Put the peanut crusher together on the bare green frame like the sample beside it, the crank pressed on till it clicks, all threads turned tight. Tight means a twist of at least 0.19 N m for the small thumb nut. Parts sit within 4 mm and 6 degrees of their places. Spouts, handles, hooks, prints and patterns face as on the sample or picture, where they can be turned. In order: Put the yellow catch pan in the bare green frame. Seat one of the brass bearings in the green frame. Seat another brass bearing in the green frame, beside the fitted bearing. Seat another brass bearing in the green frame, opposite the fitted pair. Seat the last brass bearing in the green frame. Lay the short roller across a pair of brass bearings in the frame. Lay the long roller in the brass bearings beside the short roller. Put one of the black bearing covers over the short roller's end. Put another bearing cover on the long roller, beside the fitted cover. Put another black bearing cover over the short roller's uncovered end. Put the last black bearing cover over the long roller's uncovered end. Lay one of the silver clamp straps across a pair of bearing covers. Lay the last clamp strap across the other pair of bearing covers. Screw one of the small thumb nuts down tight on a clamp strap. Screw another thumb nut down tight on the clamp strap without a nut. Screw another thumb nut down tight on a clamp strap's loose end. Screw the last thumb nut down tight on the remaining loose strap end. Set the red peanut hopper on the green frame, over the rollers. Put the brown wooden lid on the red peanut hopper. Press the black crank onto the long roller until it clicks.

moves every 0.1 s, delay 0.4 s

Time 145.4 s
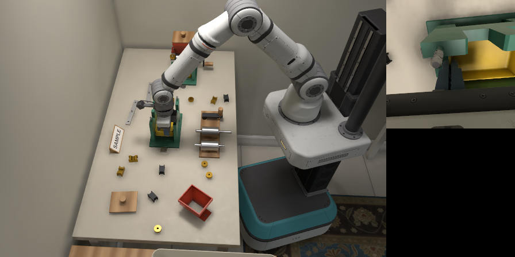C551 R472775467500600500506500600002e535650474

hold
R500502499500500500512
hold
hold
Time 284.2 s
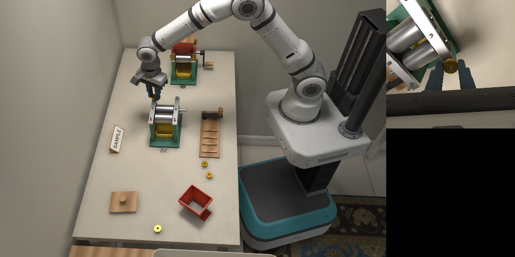C551 R460751495500600500431500572023e539645488

R498502499501554500500
R498502499501555500500
R498502500501555500500
R498502500502554500500
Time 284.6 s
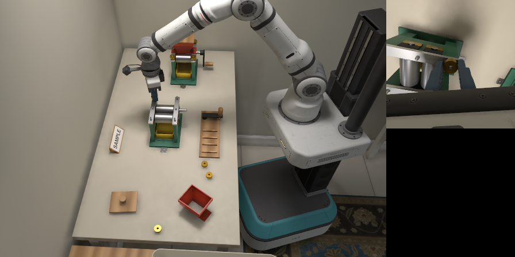C551 R460751495500600500494500600023e539645488

R498502500502554500500
R498502500501555499500
R498502500501555499500
R499502500501554499500
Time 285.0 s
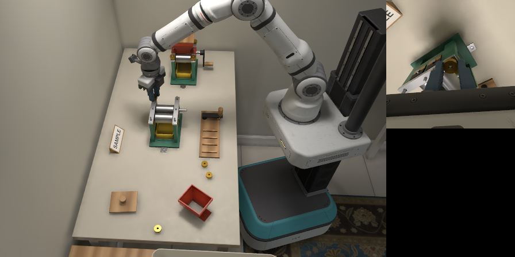C551 R460751495500600499568501573023e539645488

R499502500502554500500
R499502500502555499500
R499502500501555499500
R499502500501554500500
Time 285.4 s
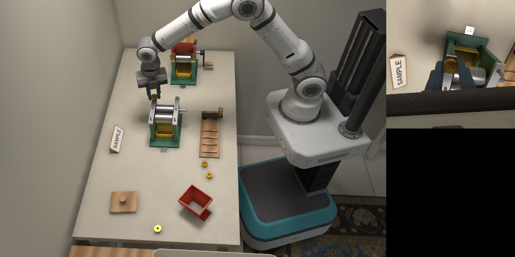C551 R460751495500600499600500502023e539645488

R499502500501554500500
R500502500501551500510
R500502500501533500508
hold
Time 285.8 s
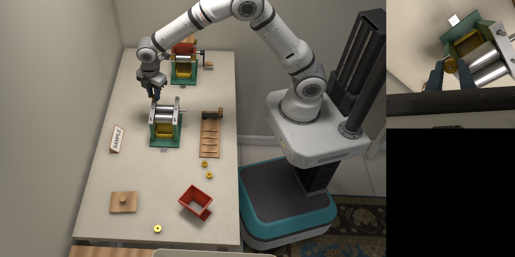C551 R460751495500600500570500429023e539645488

hold
R499502498500496500500
R498502498500476500500
R499502498500454500500
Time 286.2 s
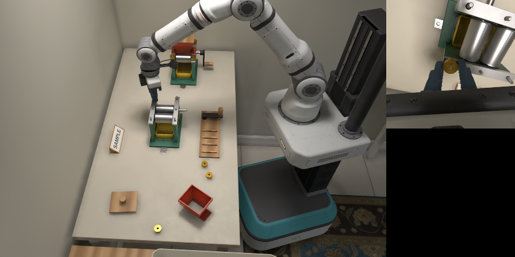C551 R460751495500600500528500404031e539645488

R500501499500443500500
R500501499500441500500
R499501499500441500500
R499501499500441500500
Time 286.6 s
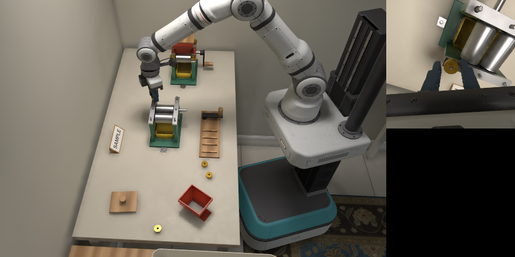C551 R460751495500600500559500419031e539645488

R499502498500441499500
R499502498500441499500
R499502498499441500500
R500501499499441500500
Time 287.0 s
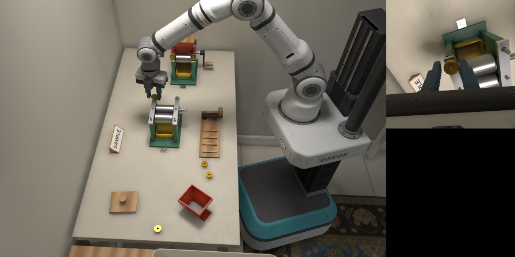C551 R460751496499600500600501493031e539645488

R500501500500441500500
R500501499500441500500
R499502498500441500500
R499502498500441500500
